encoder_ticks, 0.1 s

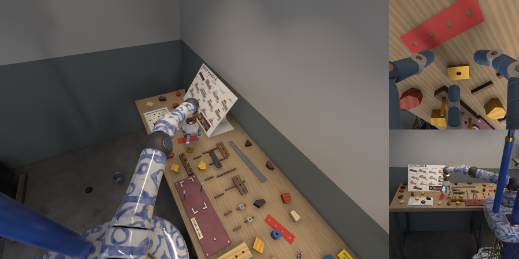R joints -61 80 -36 35 38 72 108, 465 509 56, 0 1 -100, 39 -92 -1, 58, tips 0 -37 147, 32 18 147, -32 18 146. Torso joints 591. Base. Camera 182 -71 842, 32 60 -74, 90 -43 4
1349,2960,1633,2442,2484,2866,3274,58,0,-37,147,32,18,147,-32,18,146,591,0,0,2048

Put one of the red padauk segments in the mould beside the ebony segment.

1349,2954,1634,2453,2485,2862,3267,58,0,-38,147,32,18,147,-32,19,146,591,9,-11,2048
